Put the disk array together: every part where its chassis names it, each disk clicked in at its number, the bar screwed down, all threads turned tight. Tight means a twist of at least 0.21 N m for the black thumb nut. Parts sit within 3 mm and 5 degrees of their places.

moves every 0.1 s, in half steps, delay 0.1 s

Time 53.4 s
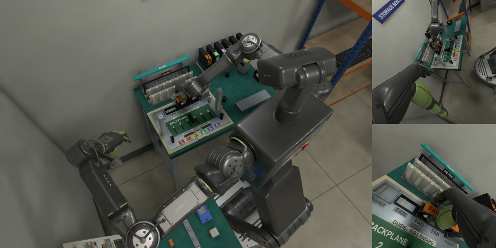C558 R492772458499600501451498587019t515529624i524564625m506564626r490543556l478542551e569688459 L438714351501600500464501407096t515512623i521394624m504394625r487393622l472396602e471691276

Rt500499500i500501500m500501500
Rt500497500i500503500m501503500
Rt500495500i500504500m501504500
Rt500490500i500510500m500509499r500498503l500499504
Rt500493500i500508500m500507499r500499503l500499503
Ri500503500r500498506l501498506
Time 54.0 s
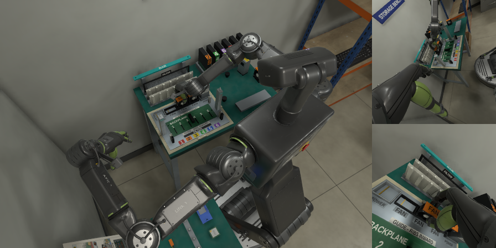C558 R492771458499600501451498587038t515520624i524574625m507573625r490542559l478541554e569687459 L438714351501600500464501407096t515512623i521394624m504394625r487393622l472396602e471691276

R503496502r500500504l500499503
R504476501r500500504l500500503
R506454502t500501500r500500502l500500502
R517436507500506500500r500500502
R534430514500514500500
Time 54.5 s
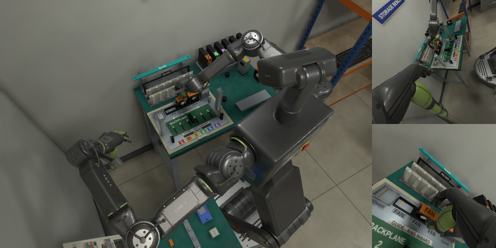C558 R493765459499600501451498587038t515520624i524573625m507574625r490541564l478540558e570684460 L438714351501600500464501407096t515512623i521394624m504394625r487393622l472396602e471691276

R561434524500524500500r500499501l501500501
R588446538498536499500r500499501
R604462546498542499500r500499501
R612476549500546500500
R614490549501548498500
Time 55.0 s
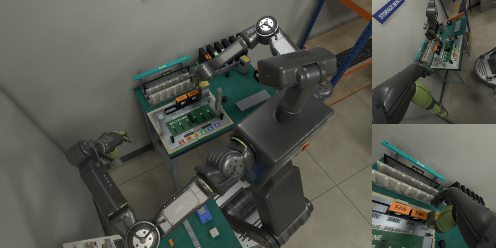C558 R516751469498600501483498599038t515521624i524573625m507574625r490540566l479539559e587673468 L438714351501600500464501407096t515512623i521394624m504394625r487393622l472396602e471691276

R614498549499548497500
R613502550498548499500
R615506551498548499500
R616508550500548500500
R614512549501548498500
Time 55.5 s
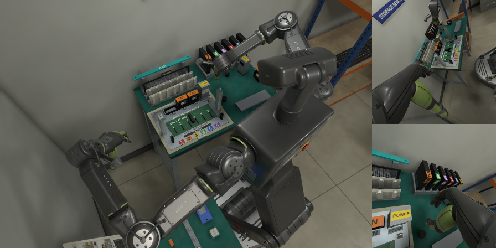C558 R546752482499600501527500596038t515521624i524573625m507574625r490540566l479539559e607673474 L438714351501600500464501407096t515512623i521394624m504394625r487393622l472396602e471691276

R613516547499546497500
R611518546498546499500
R613518547500546500500
R612520549500546500500
R610524548500546500500
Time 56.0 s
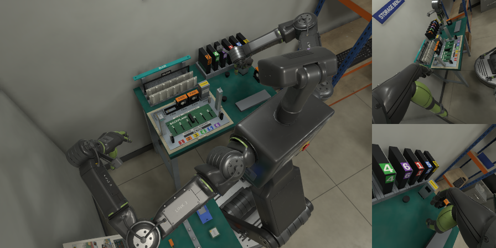C558 R575757495499600500565500576038t515521624i524573625m507574625r490540566l479539559e628678474 L438714351501600500464501407096t515512623i521394624m504394625r487393622l472396602e471691276

R611526546500546500500e558510489
R603528543501544498500e551512489
R591526540501538498500e544514489
R570526528500528500500
R548522518500520500500
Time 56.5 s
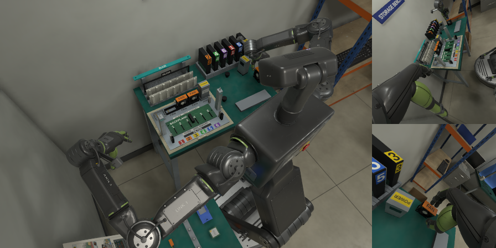C558 R600765505499600500588501548038t515521624i524573625m507574625r490540566l479539559e641681471 L438714351501600500464501407096t515512623i521394624m504394625r487393622l472396602e471691276

R525510510
R508502503500504500500
hold
hold
hold
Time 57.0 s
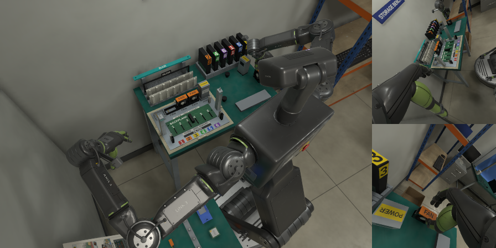C558 R603766507499600500590501543038t515521624i524573625m507574625r490540566l479539559e642682471 L438714351501600500464501407096t515512623i521394624m504394625r487393622l472396602e471691276

hold
hold
R499500497
hold
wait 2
R504514498500498500500
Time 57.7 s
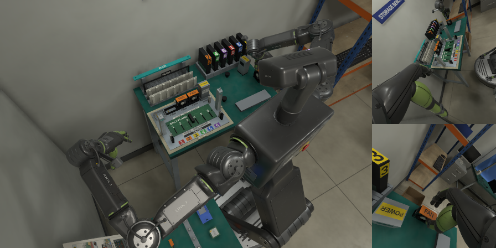C558 R603766506499600500590500543038t515521624i524573625m507574625r490540566l479539559e642682471 L438714351501600500464501407096t515512623i521394624m504394625r487393622l472396602e471691276

R504530498t500504500i500495500m499496500
R504536498
R503532499t500504500i500495500m500496500
R501520498t500503500i500495500m500496500
R501506498t500503500i500495500m500496500
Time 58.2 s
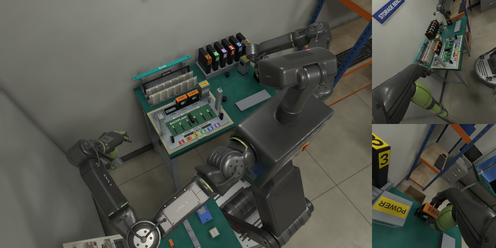C558 R603774506500600500590500544028t515525624i524567625m506569625r490540566l479539559e640685472 L438714351501600500464501407096t515512623i521394624m504394625r487393622l472396602e471691276

Rt500503500i500495500m500496500
Rt500503500i500495500m500496500
Rt500499500i500500499m500496500
Ri500501499m500496500
Rt500501500i500498500m500501501
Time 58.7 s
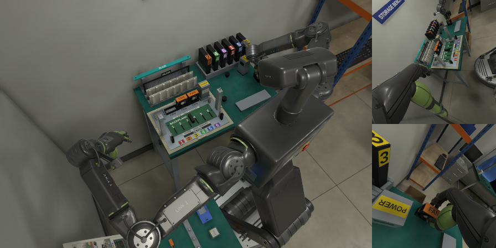C558 R603774506500600500590500544023t515525624i524564625m506564625r490540566l479539559e640685472 L438714351501600500464501407096t515512623i521394624m504394625r487393622l472396602e471691276

Rt501513497i499492499m500497499r500500499l500500499
R501494498t502524493i498487497m500492496r500500497l500500497
R498474499500498500500t503529490i498485495m499487494
R491448496500496500500r500500497
R468426483500488500500i497484494m499487494r500500497l501501498
